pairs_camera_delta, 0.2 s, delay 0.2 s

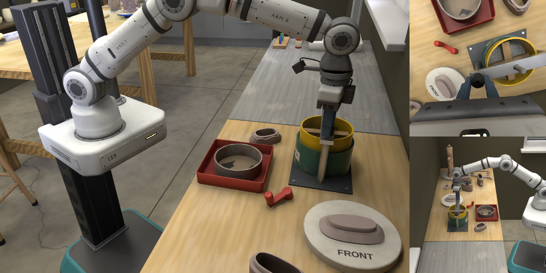R 306 -22 817, 6 86 51, 49 -47 73, 30. Base. Camera 594, -6 -86 -51

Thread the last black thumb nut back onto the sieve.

position x=+1 y=+8 z=+5 grip=-9
